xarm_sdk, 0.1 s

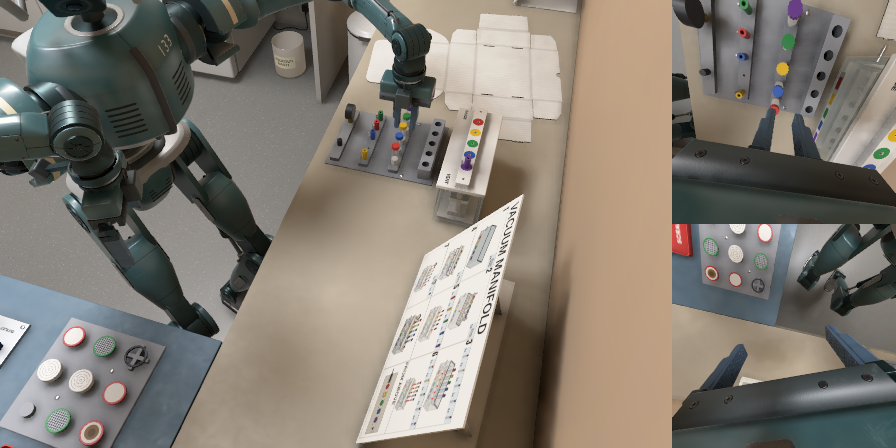R 300 -208 308, 0 -1 -100, -74 68 0, 110. L 413 415 138, 0 0 -100, 94 34 0, 25. Base. Camera 908 -399 992, -41 46 -79, 78 62 -4
right.set_servo_cartesian([300.3, -207.6, 307.8, -179.8, -0.4, -132.6])
right.set_gripper_position(850)
left.set_servo_cartesian([413.4, 415.0, 138.4, 180.0, -0.2, 110.1])
left.set_gripper_position(190)
base.move(0.0, 0.0, 0.0)

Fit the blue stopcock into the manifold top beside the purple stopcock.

right.set_servo_cartesian([300.3, -207.6, 307.8, -179.7, -0.4, -132.6])
left.set_servo_cartesian([365.8, 425.0, 117.5, 180.3, 0.0, 110.4])
